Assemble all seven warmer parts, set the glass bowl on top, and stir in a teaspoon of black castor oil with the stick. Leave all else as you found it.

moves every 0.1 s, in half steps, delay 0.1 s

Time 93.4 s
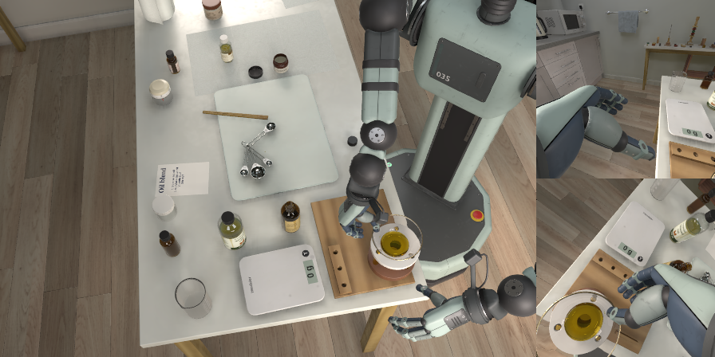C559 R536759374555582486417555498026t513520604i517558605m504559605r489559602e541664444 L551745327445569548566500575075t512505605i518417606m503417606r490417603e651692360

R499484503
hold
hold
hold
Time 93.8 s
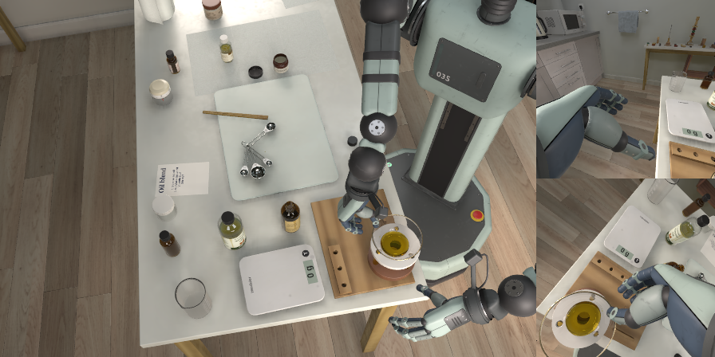C559 R535756374555582486417555498026t513520604i517558605m504559605r489559602e541663444 L551745327445569548566500575075t512505605i518417606m503417606r490417603e651692360

Ri500501500
Rt499494502i501507502m500503501r500497499
Rt499484502i501518502m500513502r501486491
Rt500475500i502523500m501523501r502475474
Rt500476497i502520497m502526499r502478464
Ri501514497m501519498r501490468
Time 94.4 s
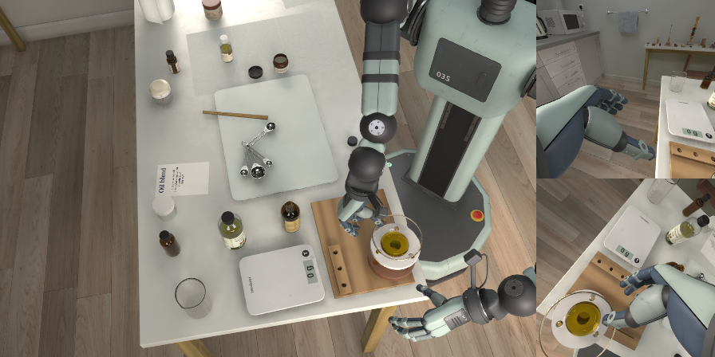C559 R535756374555582486417555498064t512501606i519579607m504576607r491538584e541663444 L551745327445569548566500575075t512505605i518417606m503417606r490417603e651692360

Rt500492498r500500482
Rr500500492
Rm500501500r500500495
hold
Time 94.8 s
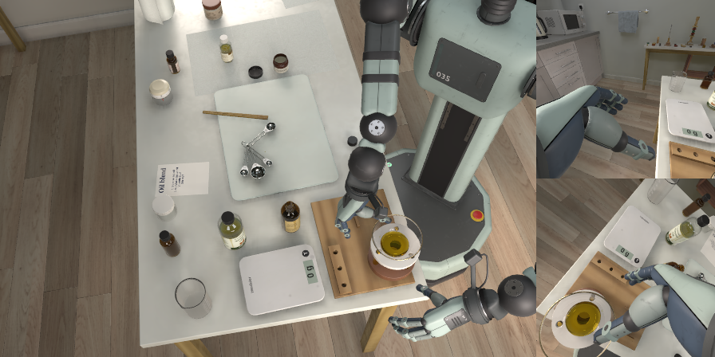C559 R535756374555582486417555498081t512489603i520589604m505590605r491534559e541663444 L551745327445569548566500575075t512505605i518417606m503417606r490417603e651692360

R498498505498498501500t500503501i500498501m500497500 L500498504t500498500i500502500m500501500r500501500
R494498513499492503500t500506501i500494501m500493500 L498498507t500496501
R486500525500484504500t500509501i500491501m500491500 L495498510t500501500i500499500m501500500r500499500
R475500535500474504500t500510500i500490500m500490500 L493500516500498500500t501500500i500499500r500500499
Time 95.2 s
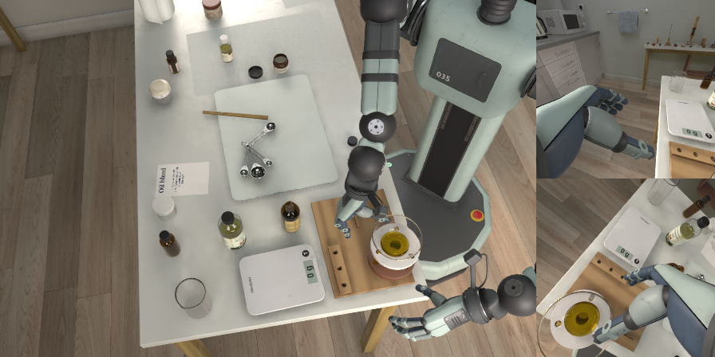C559 R535756376555583488416554494079t512494604i520584605m505585605r491534556e541662445 L550745327445569548566500575072t512502605i518419606m503418606r490418603e651692361

R468502545500466506500t500510500i500490500m500489500 L489502521t500496501i500503501m500501500
R468502549500464506500t500511500i500490500m500489500 L485502527500496500500t500490501i500506501m500503500r500501500
R468502549498462507500t500511500i500489500m500489500 L481502533500496500500t500489501i500507501
R467502547498462507500t500512500i500489500m500489500 L479502538500494500500
